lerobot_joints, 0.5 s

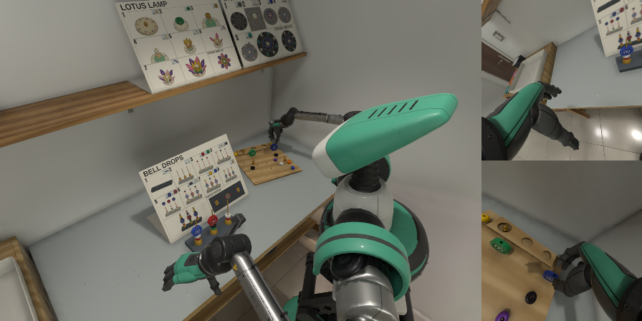R joints 91 95 -94 74 74 -45 35, 435 -723 77, 2 0 -100, 70 -72 1, 26, tips 15 26 124, 23 67 126, 6 67 125, -10 41 66, -21 39 59. L joints 51 98 -26 136 81 -71 45, 415 299 231, -1 0 -100, -100 0 1, 96, tips 15 12 123, 21 -106 124, 4 -106 125, -13 -107 122, -28 -104 102. Torso joints 223. Base. Camera 180 654 883, 26 -78 -56, -95 -31 0
{"right_j1.pos": 90.5, "right_j2.pos": 94.6, "right_j3.pos": -94.4, "right_j4.pos": 73.9, "right_j5.pos": 73.5, "right_j6.pos": -44.8, "right_j7.pos": 35.2, "right_grip.pos": 27, "right_thumb_x.pos": 15.2, "right_thumb_y.pos": 26.0, "right_thumb_z.pos": 124.5, "right_index_x.pos": 23.4, "right_index_y.pos": 67.4, "right_index_z.pos": 125.7, "right_middle_x.pos": 6.0, "right_middle_y.pos": 67.2, "right_middle_z.pos": 125.5, "right_ring_x.pos": -10.2, "right_ring_y.pos": 40.6, "right_ring_z.pos": 66.1, "right_little_x.pos": -21.5, "right_little_y.pos": 39.2, "right_little_z.pos": 59.1, "left_j1.pos": 50.8, "left_j2.pos": 98.0, "left_j3.pos": -25.6, "left_j4.pos": 136.1, "left_j5.pos": 80.8, "left_j6.pos": -70.6, "left_j7.pos": 45.4, "left_grip.pos": 100, "left_thumb_x.pos": 15.1, "left_thumb_y.pos": 12.0, "left_thumb_z.pos": 123.1, "left_index_x.pos": 21.1, "left_index_y.pos": -105.7, "left_index_z.pos": 124.2, "left_middle_x.pos": 4.0, "left_middle_y.pos": -106.2, "left_middle_z.pos": 125.3, "left_ring_x.pos": -12.5, "left_ring_y.pos": -106.9, "left_ring_z.pos": 121.6, "left_little_x.pos": -28.1, "left_little_y.pos": -104.4, "left_little_z.pos": 102.2, "t1.pos": 222.6, "forward.pos": 0.0, "left.pos": 0.0, "turn_left.pos": 0.0}

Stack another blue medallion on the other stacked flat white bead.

{"right_j1.pos": 89.3, "right_j2.pos": 94.0, "right_j3.pos": -95.4, "right_j4.pos": 73.7, "right_j5.pos": 72.7, "right_j6.pos": -43.1, "right_j7.pos": 37.4, "right_grip.pos": 27, "right_thumb_x.pos": 15.3, "right_thumb_y.pos": 25.8, "right_thumb_z.pos": 124.5, "right_index_x.pos": 23.4, "right_index_y.pos": 67.1, "right_index_z.pos": 125.3, "right_middle_x.pos": 6.0, "right_middle_y.pos": 66.5, "right_middle_z.pos": 125.5, "right_ring_x.pos": -10.2, "right_ring_y.pos": 40.6, "right_ring_z.pos": 65.7, "right_little_x.pos": -21.2, "right_little_y.pos": 39.3, "right_little_z.pos": 58.4, "left_j1.pos": 50.8, "left_j2.pos": 97.9, "left_j3.pos": -25.6, "left_j4.pos": 136.1, "left_j5.pos": 80.8, "left_j6.pos": -70.7, "left_j7.pos": 45.4, "left_grip.pos": 100, "left_thumb_x.pos": 15.1, "left_thumb_y.pos": 12.0, "left_thumb_z.pos": 123.1, "left_index_x.pos": 21.1, "left_index_y.pos": -105.7, "left_index_z.pos": 124.2, "left_middle_x.pos": 4.0, "left_middle_y.pos": -106.2, "left_middle_z.pos": 125.3, "left_ring_x.pos": -12.5, "left_ring_y.pos": -106.9, "left_ring_z.pos": 121.6, "left_little_x.pos": -28.1, "left_little_y.pos": -104.4, "left_little_z.pos": 102.2, "t1.pos": 222.6, "forward.pos": 0.0, "left.pos": 0.0, "turn_left.pos": 0.0}
